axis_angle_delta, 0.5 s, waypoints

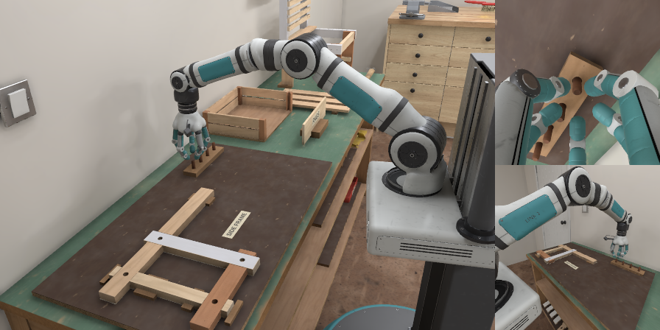R 728 -197 90, 1 0 -100, 81 -59 1, 34, tips 0 -25 147, 24 -8 146, 14 21 147, -15 20 146, -24 -8 147. Base. Camera 227 1034 743, 22 -85 -47, -97 -23 -3

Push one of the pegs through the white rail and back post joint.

position: 0.0 0.0 -2.1; gripper: 1.6; thumb: 0.0 1.1 0.0; index: -1.0 0.3 0.0; middle: -0.6 -0.9 0.0; ring: 0.6 -0.8 0.0; little: 1.1 0.3 0.0
base: 0.0 0.0 0.0
